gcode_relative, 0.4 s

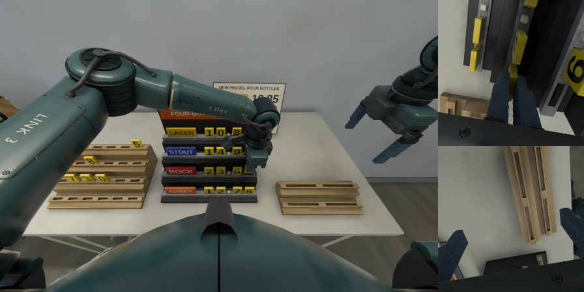R 387 -372 245, 1 -1 -100, -100 0 -1, 110. L 399 -100 107, 0 0 -100, 100 0 0, 7. Base. Head 0 48. Camera 108 0 530, 67 0 -74, 0 -100 0

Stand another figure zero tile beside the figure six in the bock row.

T2 G91 G1 X0.0 Y0.1 Z-8.8 A0.0 B0.0 C0.0 S0.0
